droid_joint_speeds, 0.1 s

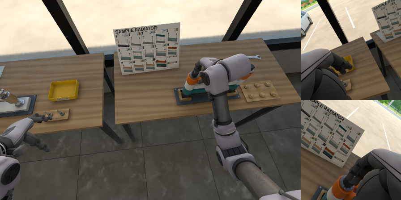R joints 19 16 117 11 -99 21, 526 -346 317, 3 8 -100, 97 -24 1, 41, tips 15 19 124, 23 75 125, 5 74 125, -11 40 66, -27 38 59. L joints 6 36 136 38 -93 33, 450 311 336, 0 -20 -98, -100 0 0, 96, tips 15 12 123, 26 -105 124, 5 -106 125, -16 -106 122, -40 -102 103. Torso joints 602. Base. Head -17 64. Camera 219 -18 874, 42 -13 -90, -30 -96 0

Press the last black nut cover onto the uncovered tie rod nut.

[-0.59, 0.82, 0.83, 1.17, 0.27, 0.51, 0.57, 0.000, 0.000, 0.000, 0.000, 0.000, 0.000, 0.000, 0.000, 0.000, 0.000, 0.000, 0.000, 0.000, 0.000, 0.000, -0.01, 0.02, 0.00, 0.01, 0.01, 0.01, 0.00, 0.000, 0.000, 0.000, 0.000, 0.000, 0.000, 0.000, 0.000, 0.000, 0.000, 0.000, 0.000, 0.000, 0.000, 0.000, 0.000, 0.000, 0.000, 0.00, 0.00, 0.00]
